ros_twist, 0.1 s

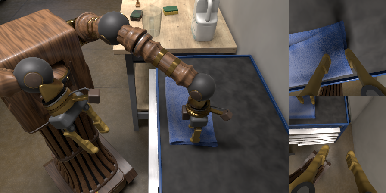R 502 -37 1147, 44 21 -87, 45 -89 1, 45. L 619 240 1002, 3 4 -100, 69 -72 0, 38. Camera 804 -142 1613, -50 45 -74, 70 72 -3

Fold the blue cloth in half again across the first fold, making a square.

right_twist: {linear: {x: 0.000, y: 0.000, z: 0.000}, angular: {x: 0.00, y: 0.00, z: 0.00}}
right_gripper: {position: 0.045}
left_twist: {linear: {x: -0.002, y: -0.001, z: -0.042}, angular: {x: 0.00, y: 0.00, z: 0.00}}
left_gripper: {position: 0.038}
